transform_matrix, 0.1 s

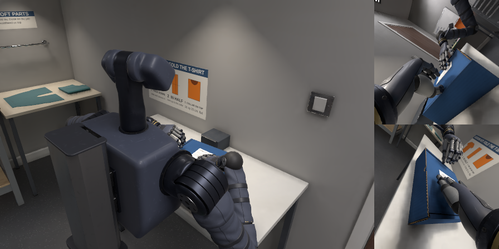R 407 -14 867, 19 15 -97, 29 94 20, 27, tips 55 104 74, 27 141 99, 3 151 104, -18 145 97, -40 122 86. L 434 195 926, 35 -62 -70, 11 77 -63, 25, tips 16 -27 124, 21 -67 126, 4 -67 125, -12 -68 122, -27 -69 109. Base. Camera -315 -516 1549, 67 59 -44, 67 -75 1
right matrix: -0.939 0.290 0.186 0.407 0.319 0.935 0.153 -0.014 -0.130 0.203 -0.970 0.867; gripper: 0.027; thumb: 0.055 0.104 0.074; index: 0.027 0.141 0.099; middle: 0.003 0.151 0.104; ring: -0.018 0.145 0.097; little: -0.040 0.122 0.086
left matrix: -0.932 0.107 0.346 0.434 -0.143 0.769 -0.623 0.195 -0.333 -0.631 -0.701 0.926; gripper: 0.025; thumb: 0.016 -0.027 0.124; index: 0.021 -0.067 0.126; middle: 0.004 -0.067 0.125; ring: -0.012 -0.068 0.122; little: -0.027 -0.069 0.109
base: 0.000 0.000 0.000

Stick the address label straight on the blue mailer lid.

right matrix: -0.946 0.282 0.161 0.406 0.300 0.949 0.101 -0.005 -0.124 0.144 -0.982 0.858; gripper: 0.013; thumb: 0.056 0.104 0.074; index: 0.028 0.140 0.100; middle: 0.009 0.143 0.112; ring: -0.018 0.144 0.098
left matrix: -0.934 0.100 0.342 0.438 -0.146 0.768 -0.624 0.198 -0.325 -0.633 -0.703 0.915; gripper: 0.057; thumb: 0.019 0.004 0.124
